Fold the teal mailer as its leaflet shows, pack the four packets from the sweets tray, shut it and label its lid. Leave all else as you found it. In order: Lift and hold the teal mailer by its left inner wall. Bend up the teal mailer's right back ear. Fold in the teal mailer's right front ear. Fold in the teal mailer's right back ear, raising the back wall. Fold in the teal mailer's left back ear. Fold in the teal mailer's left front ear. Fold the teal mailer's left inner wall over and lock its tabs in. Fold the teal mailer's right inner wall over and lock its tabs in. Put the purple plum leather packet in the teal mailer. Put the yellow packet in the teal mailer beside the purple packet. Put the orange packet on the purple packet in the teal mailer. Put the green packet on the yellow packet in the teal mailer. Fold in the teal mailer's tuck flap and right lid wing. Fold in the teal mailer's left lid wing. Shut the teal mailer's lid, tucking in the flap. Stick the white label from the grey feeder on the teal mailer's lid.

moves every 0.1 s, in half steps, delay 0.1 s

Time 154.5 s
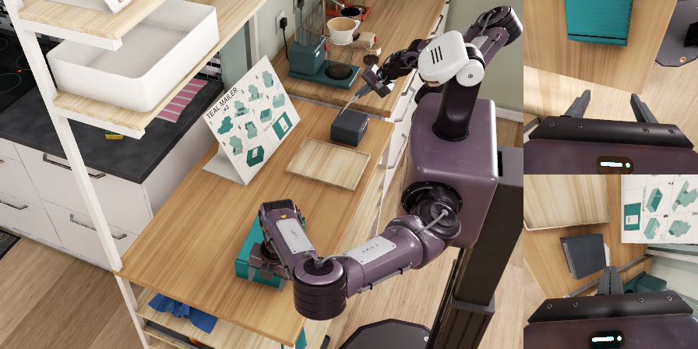C545 R571797650443577530432436536000e655697587 L486805457483598506593517466074e513708386

R502498496
R502498496
hold
hold
R459494478 L497500507500500500496
R417492460502498501500e482524527 L493500517501500498491
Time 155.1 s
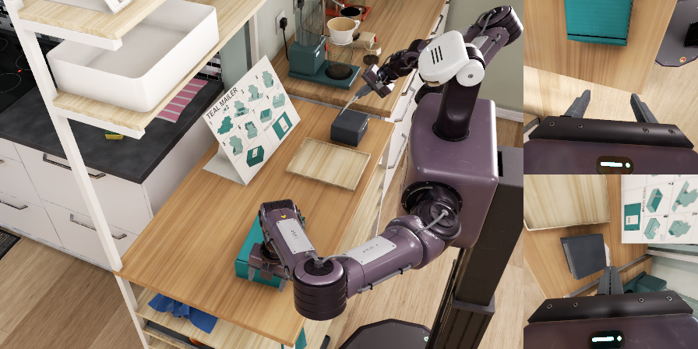C545 R571797650444577530432436536000e655697587 L485805457483598506593517467074e513708386

R401494446500496500500 L489502519499500497500
R406492441 L491502520499500497487
R412494438500498500500 L493502521499500497500
R416494433 L494500519499500497495
R419494430502498501500 L495500517
